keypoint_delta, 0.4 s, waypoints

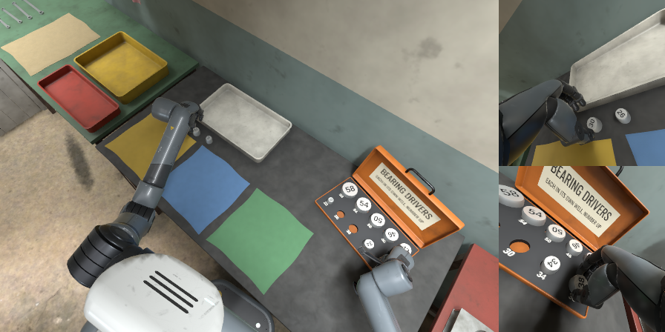R 435 943 169, 1 100 0, 83 -1 56, 27, tips 17 25 123, 25 69 125, 6 69 124, -14 42 56. L -215 910 691, 0 100 1, -36 1 -93, 48, tips 17 -14 124, 26 -79 125, 6 -79 125, -13 -40 67. Base. Camera 977, 0 88 48, 100 0 0

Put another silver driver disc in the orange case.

R500501500492499495508499505t500494500i500506500m500506500r500499501 L500501500501500505498500496t500500500i500501500m500501500r500500500 B500500499
